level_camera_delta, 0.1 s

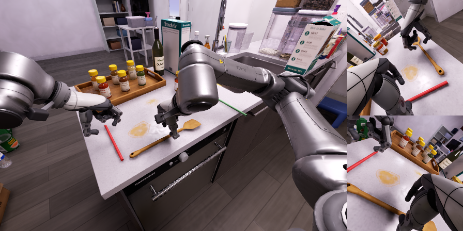R -18 349 339, 0 100 0, -49 0 87, 19, tips 16 26 122, 17 75 123, 7 47 80, -11 44 72. L -215 323 317, 0 100 1, -74 1 -67, 25, tips 15 -22 122, 17 -80 124, 7 -47 80, -11 -43 71. Camera 383, 0 64 77, 100 0 0

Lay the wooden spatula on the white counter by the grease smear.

R501503500500500500501t500500500i500500500m500500500r500500501 L500500500500500500501t500500501i500500500m500500500r500500500
